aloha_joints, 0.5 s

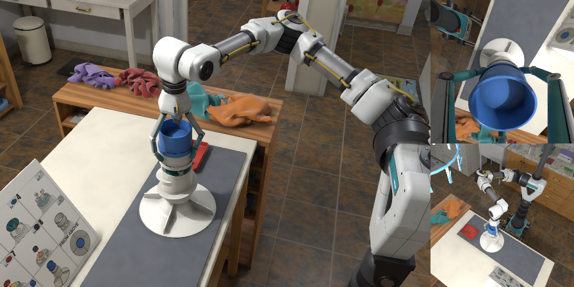R joints 114 32 -97 97 108 -92 72, 599 -107 240, 0 0 -100, 99 -13 0, 83, tips 0 -47 199, 40 24 199, -43 25 199. Torso joints 348. Base. Camera 322 717 979, 15 -76 -63, -97 -23 4
[1.989, 0.562, -1.696, 1.697, 1.889, -1.608, 1.256, 0.47, 0.000, -0.047, 0.199, 0.040, 0.024, 0.199, -0.043, 0.025, 0.199, 0.348, 0.000, 0.000, 0.000]

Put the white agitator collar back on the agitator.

[1.967, 0.571, -1.706, 1.717, 1.868, -1.590, 1.264, 0.39, 0.000, -0.025, 0.196, 0.014, 0.008, 0.194, -0.016, 0.007, 0.194, 0.348, 0.000, 0.000, 0.000]
